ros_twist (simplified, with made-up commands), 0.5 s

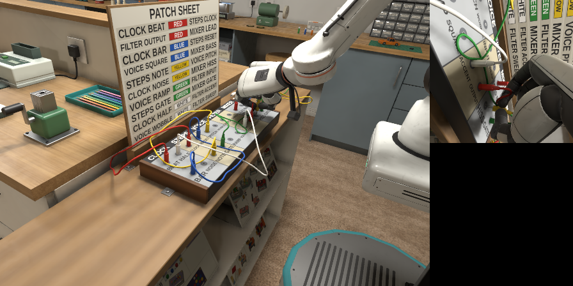R 524 30 65, 13 -68 -72, 98 17 1, 0, tips 23 53 155, 26 77 158, 10 64 89, -14 61 80, -31 60 72. Base. Camera 245 830 421, 40 -76 -51, -87 -50 6

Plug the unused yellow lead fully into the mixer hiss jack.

twist: {linear: {x: -0.002, y: 0.019, z: -0.004}, angular: {x: -0.02, y: 0.00, z: 0.00}}
gripper: {position: 0.000}
thumb: {thumb_x: 0.000, thumb_y: 0.000, thumb_z: 0.000}
index: {index_x: 0.000, index_y: 0.000, index_z: 0.000}
middle: {middle_x: 0.000, middle_y: 0.000, middle_z: 0.000}
ring: {ring_x: 0.000, ring_y: 0.000, ring_z: 0.000}
little: {little_x: 0.000, little_y: 0.000, little_z: 0.000}
cmd_vel: {linear: {x: 0.000, y: 0.000}, angular: {z: 0.000}}
